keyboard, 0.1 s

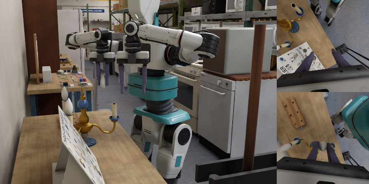R -191 303 1565, 0 100 1, 98 0 -20, 33. L -22 268 1210, 0 100 0, 99 0 -10, 78. Base. Camera 597, 0 22 98, 100 0 0

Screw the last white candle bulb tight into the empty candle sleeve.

R> d14 r3 s18 q8 x8
